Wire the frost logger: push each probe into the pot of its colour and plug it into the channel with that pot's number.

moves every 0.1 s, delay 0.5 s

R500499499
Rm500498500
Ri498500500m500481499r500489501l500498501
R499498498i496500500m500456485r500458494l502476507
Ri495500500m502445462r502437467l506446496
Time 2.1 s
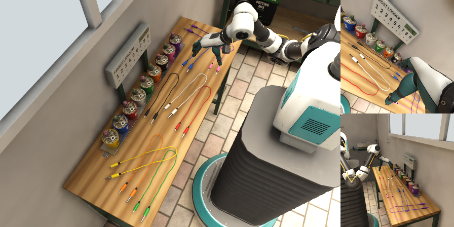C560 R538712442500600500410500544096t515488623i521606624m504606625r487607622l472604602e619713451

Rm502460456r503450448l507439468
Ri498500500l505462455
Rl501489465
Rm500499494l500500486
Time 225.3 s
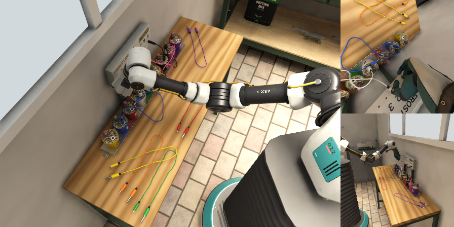C560 R455716410477570567456554428008t517531606i518564608m507544574r490540566l479539559e545697382

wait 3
R511497495t500498500i500502500
R521496490
R527496488498502502500
R526498489496504505500
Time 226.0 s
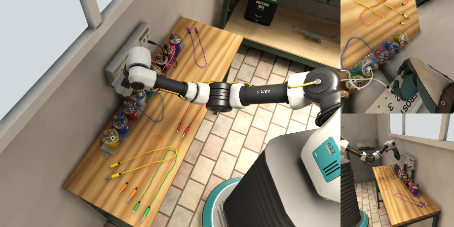C560 R455715410477570567456554428008t517531606i518564608m507544574r490540566l479539559e545697382

R520502492493507510500
R513506496490511515500
R508508499487513518500
R506509500486514519500
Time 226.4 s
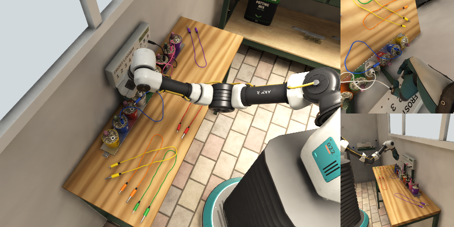C560 R462715407477571567454553428011t517529606i518565608m507544574r490540566l479539559e550702384

R505509500486514520500
R505510500486514520500
R506510500486514520500
R506510500486514520500
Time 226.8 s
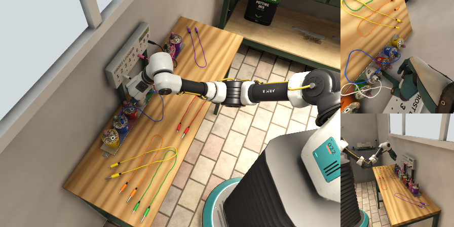C560 R468717405472574561436532430011t517529606i518566608m507544574r490540566l479539559e564708395

R505510499486514520500
R505510499486515521500
R505510500486515520500
R505511500486514520500
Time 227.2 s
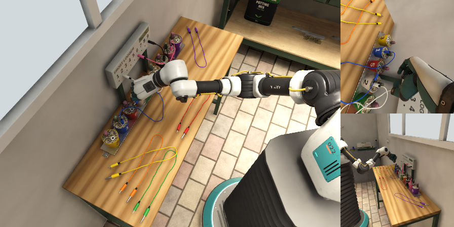C560 R470722405462577552418498443011t517529606i518566608m507544574r490540566l479539559e581710405

R505511499487513519500
R504510499489512517500
R503509499489512516500
R503509499489511516500
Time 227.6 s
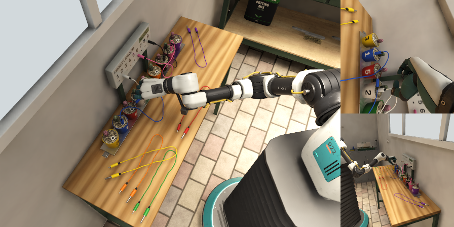C560 R471727405450574545414463465011t517529606i518566608m507544574r490540566l479539559e593714405

R504509499488511516500
R504510498487513518500
R504510498487514519500
R504510498486514520500
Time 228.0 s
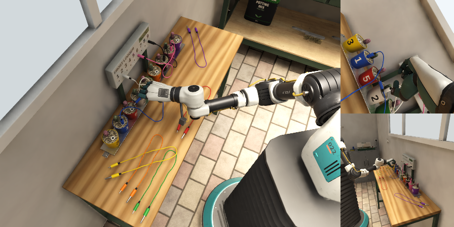C560 R473731405440568543422438489011t517529606i518566608m507544574r490540566l479539559e599719400

R503510499486514520500
R497513503488512518500
R490515507490510515500
R484514510494505508500
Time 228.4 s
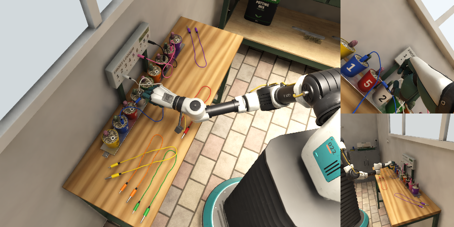C560 R474737405431558544443419518011t517529606i518566608m507544574r490540566l479539559e600722395

R483512511
R489506508
hold
hold
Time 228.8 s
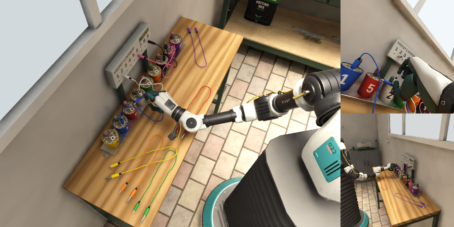C560 R473742407426549547466413537011t517529606i518566608m507544574r490540566l479539559e594725386

hold
hold
hold
hold
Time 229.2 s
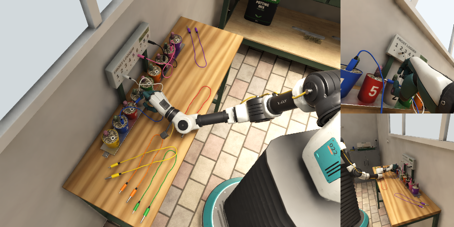C560 R468744410425547546470413539011t517529606i518566608m507544574r490540566l479539559e588724385

R495508501501501498500
R491511503501502498500
R489516505501502497500
R498501499500500500500
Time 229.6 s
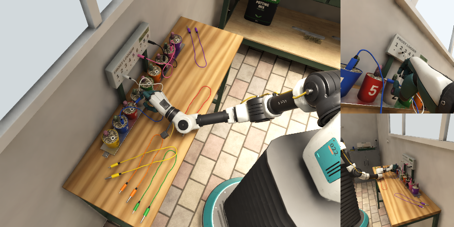C560 R468744410425547546469413539011t517529606i518566608m507544574r490540566l479539559e588724385

hold
R499502499500500499500
hold
hold
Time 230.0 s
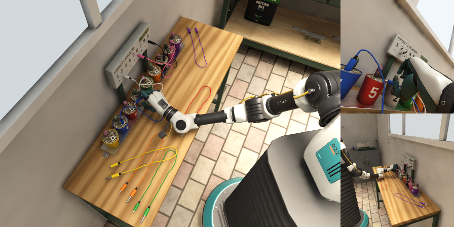C560 R466743410425547547470413539011t517529606i518566608m507544574r490540566l479539559e585723385

R500497499500500500500
R500493500
R500490500
R502490499
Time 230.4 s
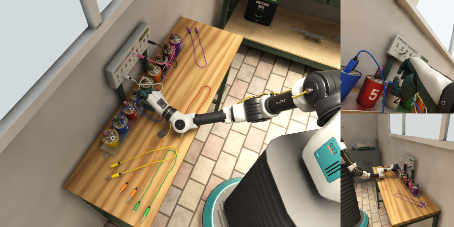C560 R465743411425546547470413539011t517529606i518566608m507544574r490540566l479539559e585724385

R502494499
hold
hold
hold
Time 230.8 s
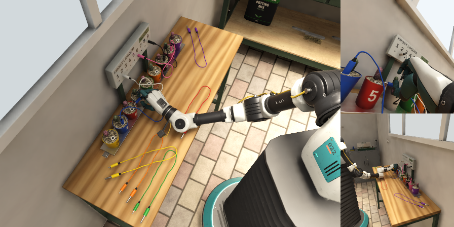C560 R465741411425547547470413539011t517529606i518566608m507544574r490540566l479539559e586724386

R506490496
R512483495499500500500t500503499i500497499m500500499r500500499
R515484498494502500500t500500501i499500500m500499500r499500500
R516491504488504499500t500503499i500497499m500500499r500500499
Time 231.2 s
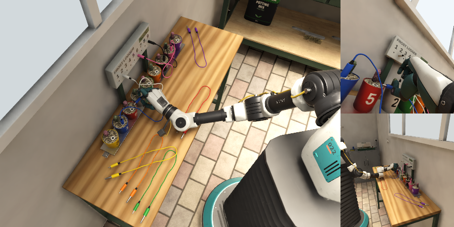C560 R466740411425547547470413539011t517529606i518566608m507544574r490540566l479539559e586724386

R516498510481507498500t500499501i500500501m500500501r500500501
R517503514477508498500r500500501
R517506516475509498500r500500501
R517507517474509497500r500500499
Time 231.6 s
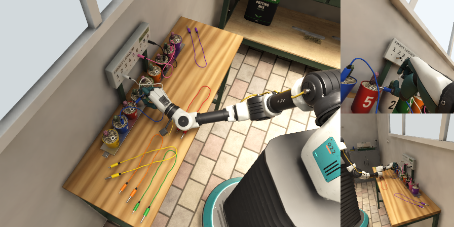C560 R470736410426548546470414542009t517530606i518564607m507544574r490540566l479539559e591724387

R518508517473509497500r500500499
R518508517473510497500
R518508517473510497500
R518508517474509497500
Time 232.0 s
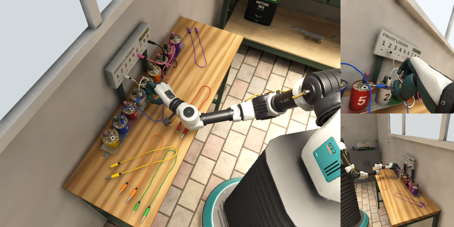C560 R477737415432564536474433570009t517530606i518564608m507544574r490540567l479539559e595724389

R518509518473509497500
R517509517474509497500
R513511515475509497500
R508514512479507497500
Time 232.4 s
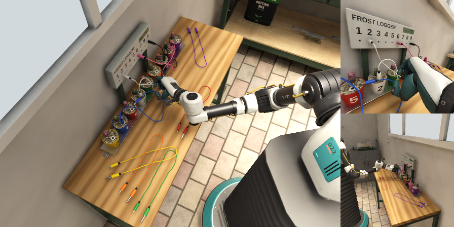C560 R484742422438577516483466593009t517530607i518564608m507544574r490540566l479539559e598720398

R497516506488504498500
R488516499495502499500
R489510496
R495503497
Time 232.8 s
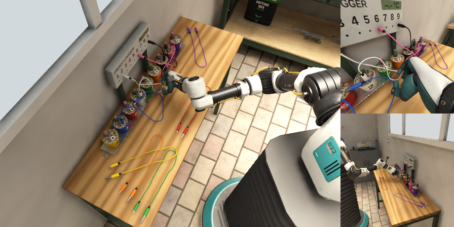C560 R491747429441581494495504600009t517530607i518564608m507544574r490540566l479539559e601707415

hold
hold
hold
hold
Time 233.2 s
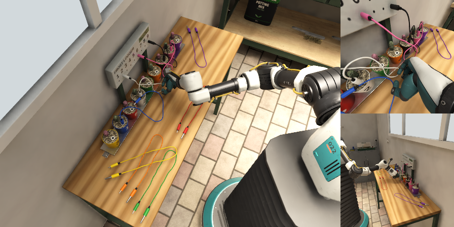C560 R488753430442581487499516599009t517530607i518564608m507544574r490540566l479539559e598709412

hold
R499499499
hold
R500499499
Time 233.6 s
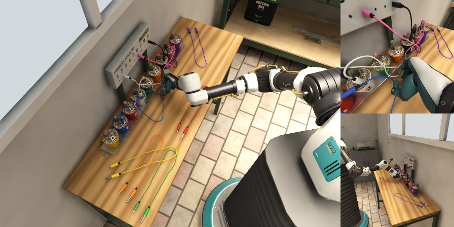C560 R489753430442581487499516599009t517530607i518564608m507544574r490540566l479539559e598710412

hold
hold
R497508497
R495516495
R493518494
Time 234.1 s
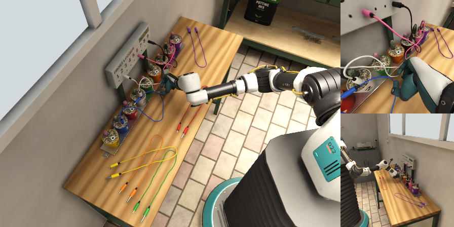C560 R488754430442581487499516599009t517530607i518564608m507544574r490540566l479539559e597710412

R492515496
R492512497
R493508497
R496504498
R499500499
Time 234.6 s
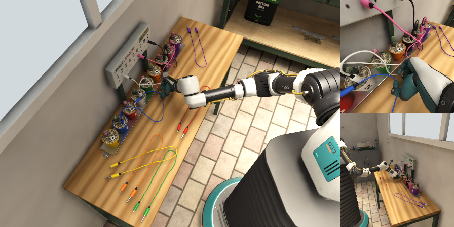C560 R486759429442581487499516599009t517530607i518564608m507544574r490540566l479539559e595714406

hold
hold
hold
Rt500505500i500495500
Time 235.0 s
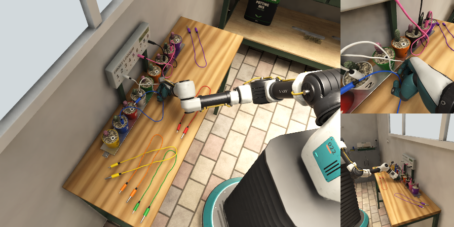C560 R484764428442581487499516599009t517530607i518564608m507544574r490540566l479539559e592717401

hold
Ri501494500
Ri501494500
Rt500501500i501494500
Rt500502500i500494500
Rt500503500i500495499
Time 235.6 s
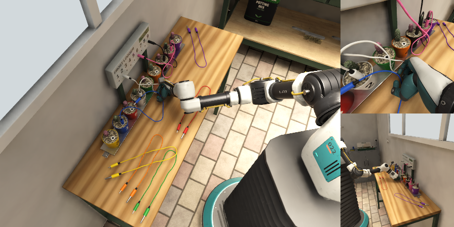C560 R484764428442581487499516599006t517532607i518562608m507544574r490540566l479539559e592717401

Rt500503500i501495499
R501495498t500503499i501495498
R502488497t500504500
R503482497t500505500
